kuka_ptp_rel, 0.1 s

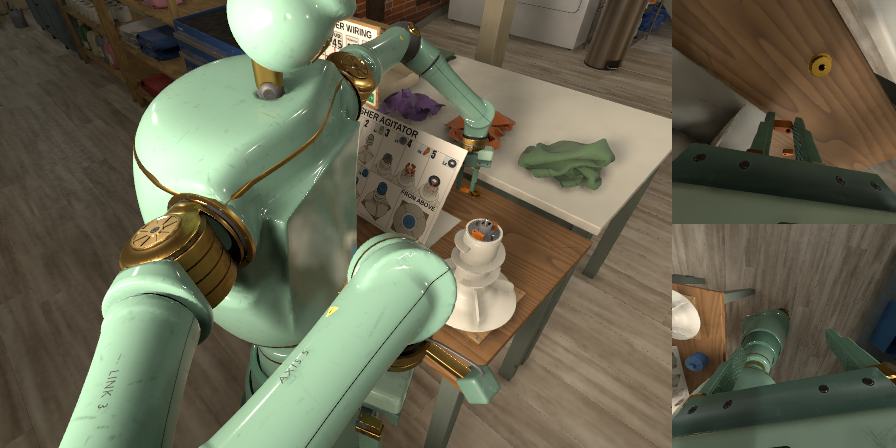R joints 112 64 -89 138 -112 117 -145, 309 -242 369, 0 0 -100, 0 -100 0, 110. L joints 63 90 -100 84 127 -57 93, 291 570 79, 3 -21 -98, 99 11 0, 26. Torso joints 376. Base. Camera 360 -455 850, -32 66 -68, 92 40 -5

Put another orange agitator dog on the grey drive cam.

R: PTP_REL {A1 -0.02, A2 -0.08, A3 -0.02, A4 -0.07, A5 -0.01, A6 0.00, A7 0.01}
L: PTP_REL {A1 1.99, A2 0.12, A3 2.83, A4 2.06, A5 -0.11, A6 -6.73, A7 -0.27}
L: GRIP(0.3)
